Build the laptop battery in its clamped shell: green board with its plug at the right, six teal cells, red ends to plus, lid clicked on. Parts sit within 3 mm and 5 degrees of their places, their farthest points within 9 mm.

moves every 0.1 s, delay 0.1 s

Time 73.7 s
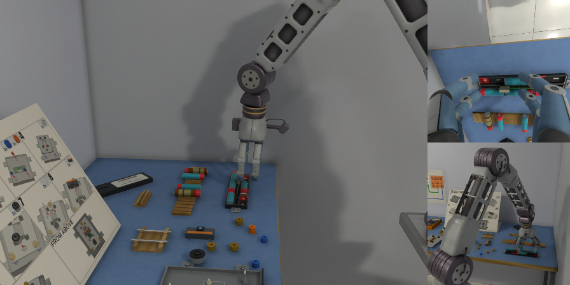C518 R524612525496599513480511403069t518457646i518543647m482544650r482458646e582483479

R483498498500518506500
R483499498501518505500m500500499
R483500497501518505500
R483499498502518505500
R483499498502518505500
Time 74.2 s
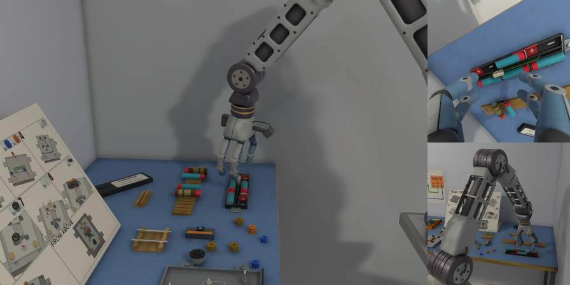C518 R515611524491598516449509415069t518457646i518543647m482543647r482458646e579484477

R484499497502518506500
R484500497503518505500
R483500496503518505500
R484500496503518505500
R485499496504518504500
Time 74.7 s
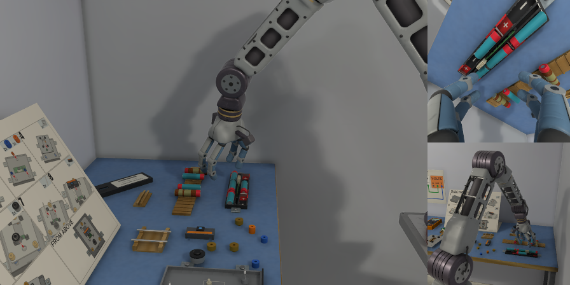C518 R506611522489596524422506437069t518457646i518543647m482543647r482458646e574486475

R484499496504518504500
R483499496504518504500
R484500496504519503500
R483500495505518503500
R483500495505518503500
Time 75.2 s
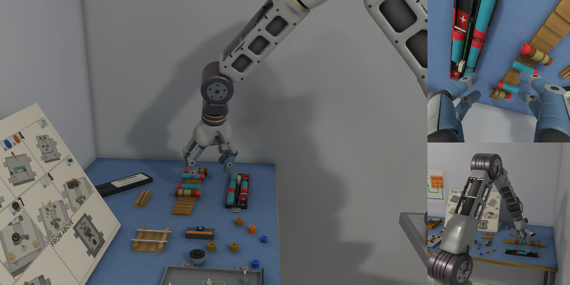C518 R497610521492594534405504468069t518457646i518543647m482543647r482458646e568490471

R483501495505518503500
R484501495505518502500
R486502495505516502500
R488503496504513501500
R491504497503509501500
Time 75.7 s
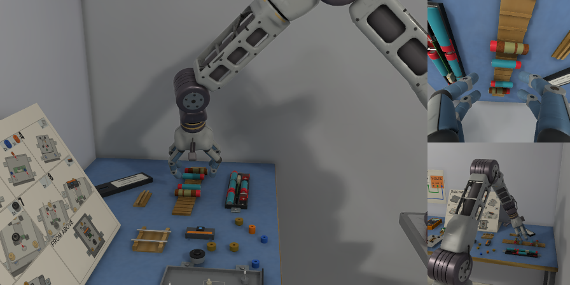C518 R488611518501590544400501501069t518457646i518543647m482543647r482458646e559496468

R494505498502506500500
R497504499501503500500
hold
hold
hold
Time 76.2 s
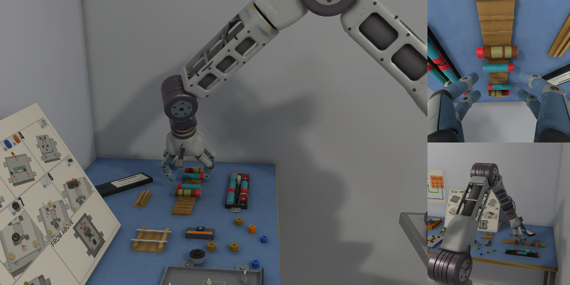C518 R486612518505588547401500511069t518457646i518543647m482543647r482458646e555500467

hold
R500503500
R500507500500501500500
R500510499
R500510499
R500508500
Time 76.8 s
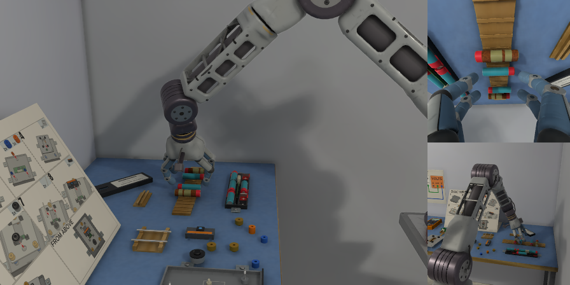C518 R486615517506588547401500512069t518457646i518543647m482543647r482458646e554501467

R500505500
R500502500
R500501500
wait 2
Rt500502500i500498500m500498500r500502500
R500501500t500505500i500495500m500495500r500505500
Rt500505500
